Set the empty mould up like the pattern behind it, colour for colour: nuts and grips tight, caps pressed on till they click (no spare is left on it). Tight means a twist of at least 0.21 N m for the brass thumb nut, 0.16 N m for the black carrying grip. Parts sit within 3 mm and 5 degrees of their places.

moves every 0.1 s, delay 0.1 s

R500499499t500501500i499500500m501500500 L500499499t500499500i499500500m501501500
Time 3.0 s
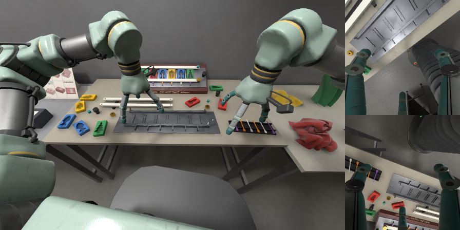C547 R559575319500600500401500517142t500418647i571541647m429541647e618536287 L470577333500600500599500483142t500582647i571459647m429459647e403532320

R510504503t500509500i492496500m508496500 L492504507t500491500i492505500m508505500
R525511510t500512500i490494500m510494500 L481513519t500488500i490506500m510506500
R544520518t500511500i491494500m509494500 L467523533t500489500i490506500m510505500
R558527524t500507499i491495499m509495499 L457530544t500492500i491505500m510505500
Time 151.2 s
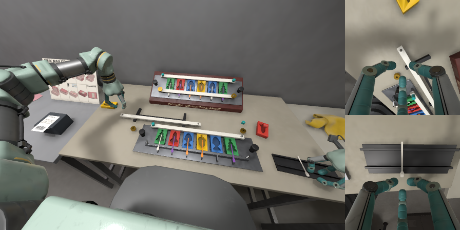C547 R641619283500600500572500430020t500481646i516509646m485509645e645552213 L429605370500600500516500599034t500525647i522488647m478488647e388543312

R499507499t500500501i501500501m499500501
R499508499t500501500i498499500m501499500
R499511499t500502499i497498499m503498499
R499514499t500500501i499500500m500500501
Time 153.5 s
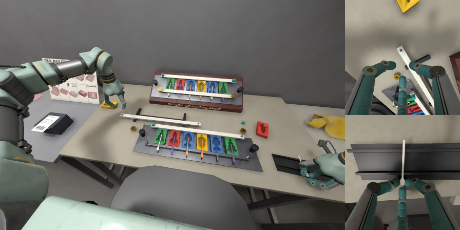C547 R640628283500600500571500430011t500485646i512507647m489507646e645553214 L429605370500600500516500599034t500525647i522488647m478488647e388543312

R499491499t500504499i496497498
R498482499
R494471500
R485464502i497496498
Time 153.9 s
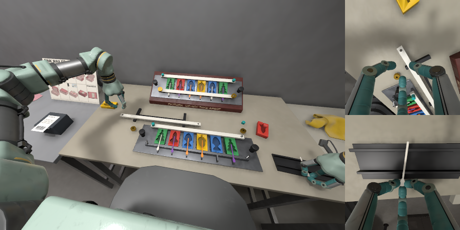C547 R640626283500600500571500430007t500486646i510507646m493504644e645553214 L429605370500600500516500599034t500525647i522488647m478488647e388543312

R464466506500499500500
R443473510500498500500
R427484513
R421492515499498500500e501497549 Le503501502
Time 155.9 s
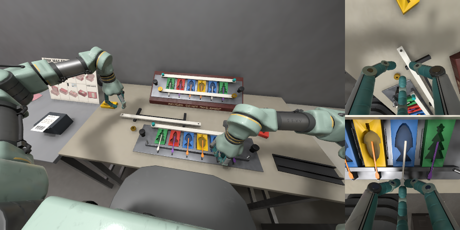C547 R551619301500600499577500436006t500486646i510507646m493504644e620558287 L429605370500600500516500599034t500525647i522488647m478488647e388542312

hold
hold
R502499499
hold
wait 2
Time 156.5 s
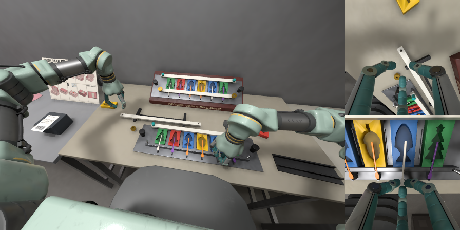C547 R552619301500600500577500436006t500486646i510507646m493504644e620558287 L429605370500600500516500599034t500525647i522488647m478488647e388542312

hold
Rt500504498i498496499m498501500
hold
hold
Rm498501500
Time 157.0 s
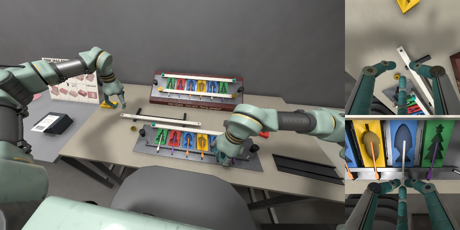C547 R552619301500600500577500436007t500487646i511507647m492505644e620558287 L429605370500600500516500599034t500525647i522488647m478488647e388542312

Ri496495498
hold
Ri496495497m498501500
hold
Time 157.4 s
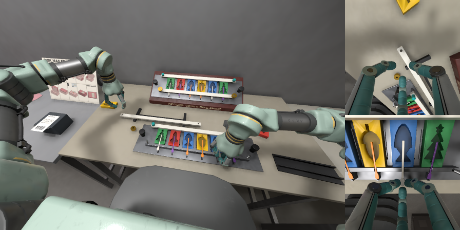C547 R552619301500600500577500436008t500487646i511507647m491506644e620557287 L429605370500600500516500599034t500525647i522488647m478488647e388542312

hold
R501500499501499500500
R502503499501498500500
R502510499
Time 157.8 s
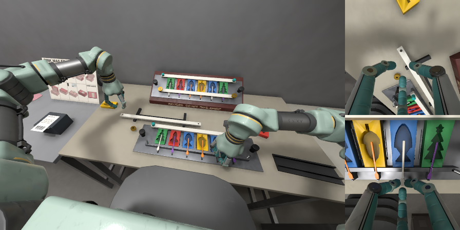C547 R552619301500600500577500436009t500487646i511507646m489507644e620557287 L429605370500600500516500599034t500525647i522488647m478488647e388542312

R502516499
R501520499
R501518499
R500512499
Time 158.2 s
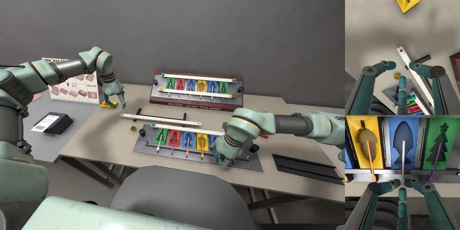C547 R552623301500600500578500437009t500487646i511507646m489507644e621560286 L429605370500600500516500599034t500525647i522488647m478488647e388542312

R500506498
hold
hold
hold
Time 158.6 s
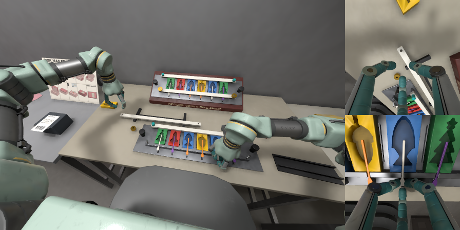C547 R552626301500600500578500437010t500487646i511507646m489507644e621562286 L429605370500600500516500599034t500525647i522488647m478488647e388542312

Rt500502499i498498499m499501500 L501511499t500506500i506497500m494496500
R500498499t500499500i499500500m500500501 L502524499
Rt500498500i501501500m499501500 L502535499t500505500
Rt500497500i503501500m498501500 L502536499m498499500
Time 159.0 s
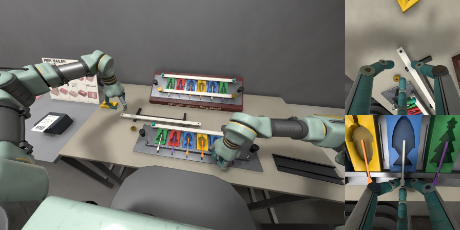C547 R552626301500600500578500437011t500486646i511507647m488507644e620562286 L429609370500600500516500599044t500530647i526485647m474485647e388544312

Rt500497500i504502500m496502500 L501526499
R501497499t500495500i507503500m495503501
R501490499t500495500
R500481500500501500500m497501501
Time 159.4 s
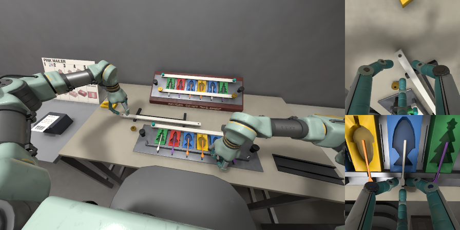C547 R552626301500600500578500437021t500481646i516510646m484509645e620562286 L429618370500600500516500599047t500531647i527485647m473484647e389549313

R497468507500505500500i502501500m498501501
R493461518500511500500m498501501
R485465540500524500500
R477476559500535500500
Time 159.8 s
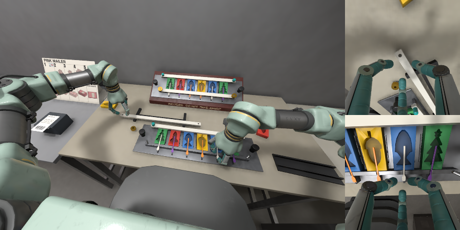C547 R551616305500600500573500432027t500479646i519511646m482511646e620557288 L429618370500600500516500599047t500531647i527485647m473484647e389549313

R471488573500544500500
R468494580500548500500
R468498581500549500500m500500501
R469501580501549500500
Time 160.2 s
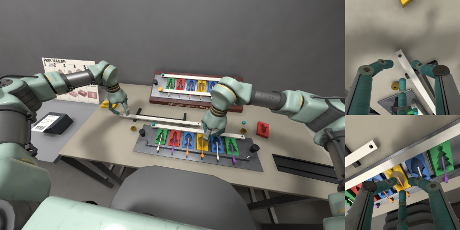C547 R542612328500600499534499406027t500479646i519511646m481511646e608555298 L429618370500600500516500599047t500531647i527485647m473484647e389549313

R473511568501542500500
R479520553501533500500
R488519532501521500500
R495512516
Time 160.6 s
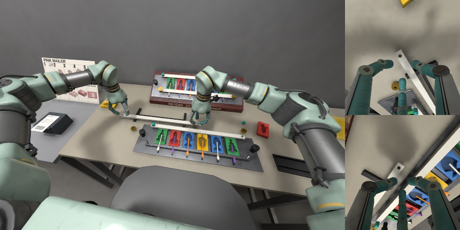C547 R534616350500600499489499401027t500479646i519511646m481511647e592558307 L430618370500600500516500599047t500531647i527485647m473484647e389549312

hold
hold
hold
hold
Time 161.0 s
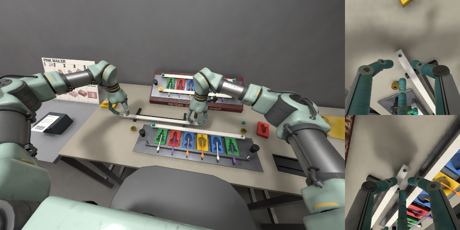C547 R533618352500600500483500401027t500479646i519511646m481511647e588560308 L430618370500600500516500599047t500531647i527485647m473484647e389549312

R501511498t500491501i508504500m492504500 L500512498
R502522498501500500500t500490501i509505500m491505500 L500523497
R502528498t500492500i507504500 L500528497
R502525498 L501524498
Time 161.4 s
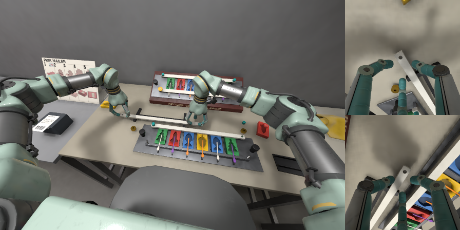C547 R533622352500600500483500401043t500470647i525515647m475514647e588562308 L429622369500600500516500599047t500531647i527485647m473484647e389551312

R501515499m499501500 L501515499
hold
hold
hold
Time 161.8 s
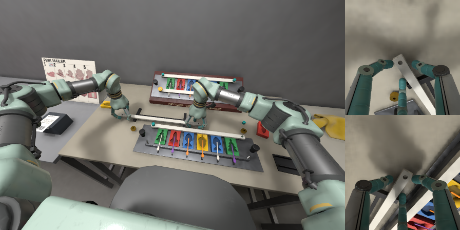C547 R533628352500600500483500401047t500469646i527516647m473516647e588566307 L429628369500600500516500599047t500531647i527485647m473484647e389554313

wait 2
R501500499t500504500i496498500m504497500 Lt500495500i496502500m504502500
Rt500512500i490494500m511494500 L501499499t500488500i489506500m511506500
Ri490494500 Lt500493500i494503500m506503500
Rt500503499i496497498m505497498 Lt500495498i494503498m506504498
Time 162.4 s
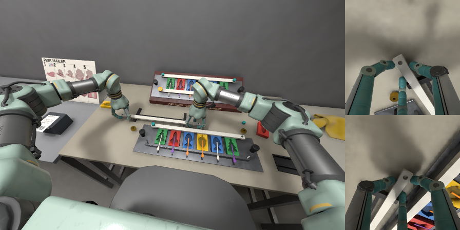C547 R533628352500600500483500401033t500476647i522512647m479512647e588567307 L429628369500600500516500599033t500524647i522488647m478487647e389554313

R501499498t500504497i494496496m507495496 Lt500493497i491505496m508505496
Rt500505497i494496496 Li492505496
R501495498t500507497i495496498 L501494498i495505498
R501490499t500507498 L501490498t500493498i498505499m503505499
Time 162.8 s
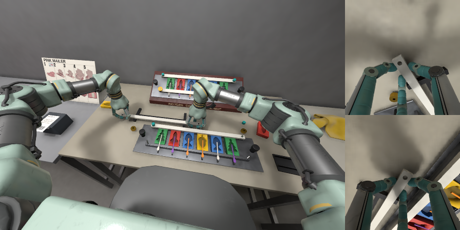C547 R533628352500600500483500401026t500476646i517511645m483511645e588567307 L429628369500600500516500599026t500523646i516489645m483489645e389554313

R501484499i498496500m503495499 L500484498t500493497
R500481499t500507498m502495499 L500481499
R500484498 L500484499
hold
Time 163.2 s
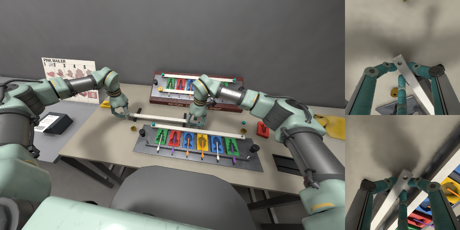C547 R533624352500600500483500401026t500477646i517511646m483511646e588564308 L429624369500600500516500599026t500523646i517489646m483489646e389553312

Ri499495498m502494498 Li498506498m501505498
hold
hold
R505484495t500509496i498494498m503493497 L505483495t500491497i497507498m503506498
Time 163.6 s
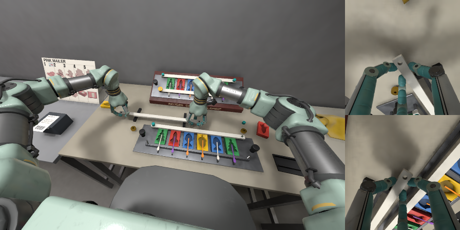C547 R533623352500600500483500401026t500476646i517510645m483510646e588563308 L429623369500600500516500599026t500523646i517489645m483489645e389552312

R510470489t500510496i497494498 L510469489t500490496
R521467478t500509496 L521466478
R530475466 L530474466t500491497i498507498m502506498
R538486458i498494498 L538486459i493504497m506504497
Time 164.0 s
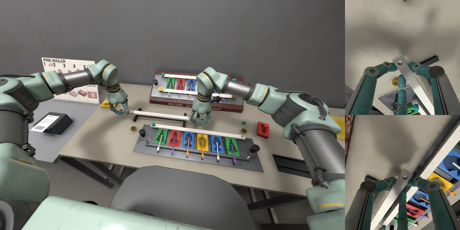C547 R537615348500600501483501401025t500476646i517510645m484510645e592559307 L433615365500600500516500599025t500523646i517490645m484490645e388548311

R541493455m502493498 L541492456500501500500
R542497455 L542497456
R542499454499501500500 L541499455
R541499454 L541499455
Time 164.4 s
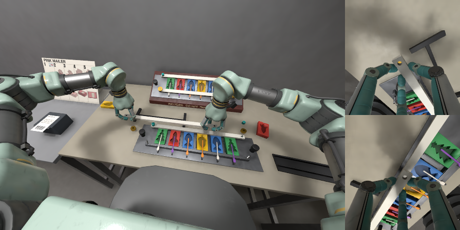C547 R549613335500600501483501401025t500476646i517509645m484510645e607558298 L445613352500600501517499599023t500522646i514489645m485489645e387547311

R541499454i499494499 L541498455i496506497m504506498
R542499454 L542498455
R542499454 L542498455
R542499454 L541499455
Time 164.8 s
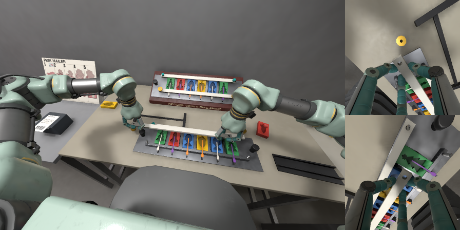C547 R562613320500600501482501402025t500476646i517509645m484509645e621558286 L459613338500600501517499599023t500523647i514489645m485489645e391549315

R541500455 L540500456
R538504458 L537505459i498506498
R533509463 L533509464
R522508475 L522509475
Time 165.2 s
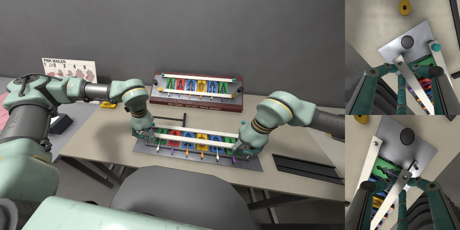C547 R575614306500600501482501402025t500476646i517509645m483509645e633558270 L471614324500600501517499599023t500523647i514489645m485489645e400551321

R511505486
hold
hold
hold
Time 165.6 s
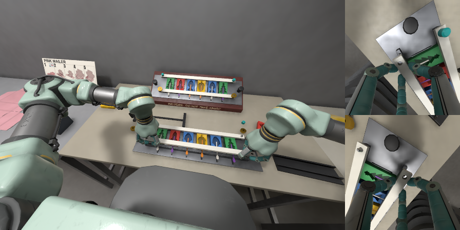C547 R579616301500600500482500402025t500476646i517509645m483509645e637558262 L476616320500600500517500599023t500523647i514489645m485489645e406553324

hold
hold
Li496505497m504505497
L499499499
R499498499
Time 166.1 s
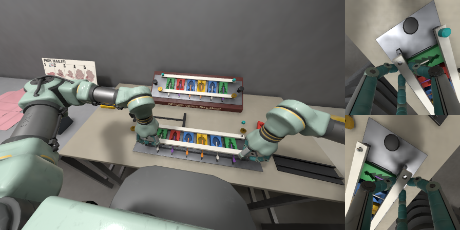C547 R579616301500600500482500402025t500476646i517509645m483509645e637558262 L476616320500600500517500599023t500523647i514489644m486489645e406553324

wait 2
R497498500 L497499499
R496499500 L495499500
R496502500 L495502500
R497505500 L497505500
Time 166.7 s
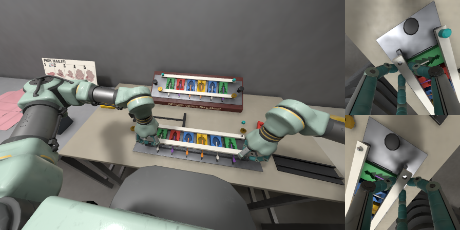C547 R578616301500600500482500402025t500476646i517509645m483509645e637558262 L475616320500600500517500599023t500523647i514489644m486489644e405553324

R499509499 L498509499
R499511499 L499511499
R500512499 L499512499
R499512499t500510496m501494499 L499513499e501507500
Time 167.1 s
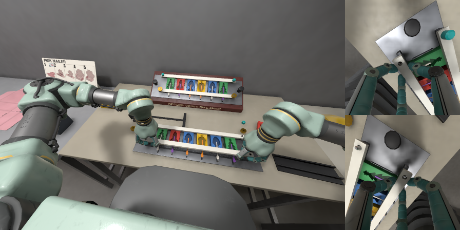C547 R578619302500600500482500402025t500476646i517509645m484509645e636560263 L474619320500600500517500599023t500523647i513489644m486489644e405555324

R499512499 L499513499e501507500
R499512499 L499513499e501507500
R499509499 L499509499e500505500
hold
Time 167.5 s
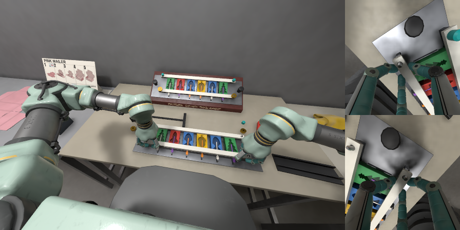C547 R578623302500600500482500402025t500476646i517509645m483509646e636562262 L474623320500600500517500599023t500523647i513489644m486489644e405558324

hold
hold
R500502499t500508497i499496499m501496499 Lt500494498i498504499m502504499
Rt500502499i500499500m500498500 L499501499t500498500i499501500m501501500
R500501499t500499500i501500500m499500500 Lt500501500i501500500m499500500
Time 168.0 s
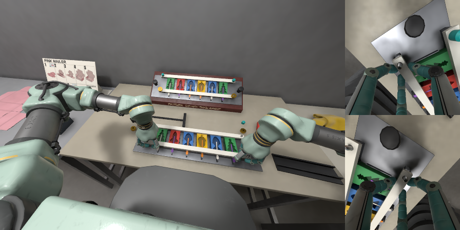C547 R578624302500600501482501402025t500476646i516509645m484509645e636563263 L475624320500600501517499599022t500522646i513489644m486489644e405558324

R499499499t500498500i502501500m498501500 L499499499t500502500i502499500m498499500
R499491499t500497500i504501500m496501500 L500491499t500503499i504499500m496499500
R500482500t500496500i505502500m495502500 L499480499t500504499i505498500m495498500
R503469506t500495500i507504501m492504501 L497465502500498500500t500506500i509497502m492497502
